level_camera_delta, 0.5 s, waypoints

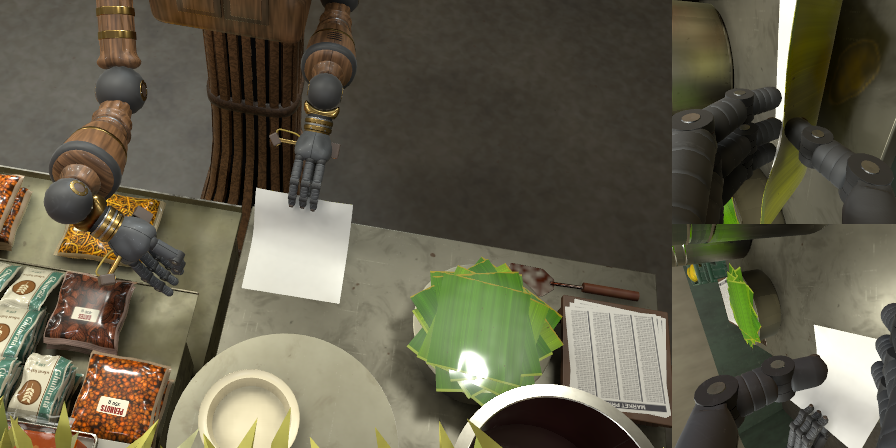R -180 1211 563, 80 54 -27, -51 84 17, 39, tips 0 17 124, 23 74 147, 0 74 147, -23 74 147. L 26 1358 804, -16 54 -82, 10 84 53, 0, tips 0 10 145, 23 -11 147, 0 -8 145, -23 -12 147. Camera 2410, 6 87 48, 100 -7 0

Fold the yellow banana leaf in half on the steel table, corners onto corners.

R500500500500500500501t500500500 L484443445526505494500t500494498i500500499m500503499r500500500
